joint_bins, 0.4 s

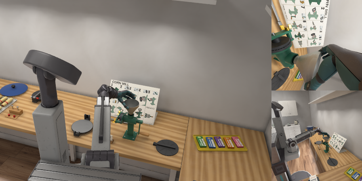R joints -11 99 64 -58 -75 4, 660 -64 290, -14 -80 -58, 99 -16 -2, 93, tips 15 -13 120, 22 105 118, 4 105 123, -12 99 119, -28 98 100. Torso joints 697. Base. Camera -830 -231 1285, 86 8 -51, 12 -99 5

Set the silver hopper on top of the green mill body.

128 125 127 127 129 130 243 128 128 128 128 128 128 128 128 128 128 128 128 128 128 128 128 128 128 128
